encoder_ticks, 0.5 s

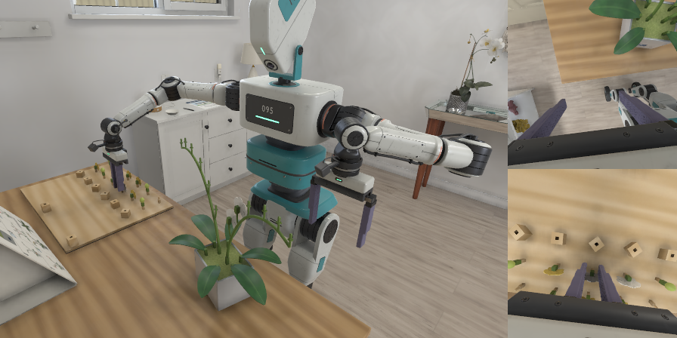R joints 93 75 -115 78 -84 66 2, 438 -551 46, 5 0 -100, -2 -100 0, 28. L joints 127 93 -112 136 -80 101 -135, 280 359 217, 0 0 -100, 0 -100 0, 128. Torso joints 393. Base. Camera 929 673 713, -66 -61 -43, -69 72 2
3106,2904,735,2932,1089,2794,2075,28,3493,3103,771,3597,1133,3201,509,128,393,0,0,2048

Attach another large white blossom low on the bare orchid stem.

3101,2906,734,2934,1088,2786,2075,0,3493,3103,771,3597,1133,3201,509,128,393,0,0,2048
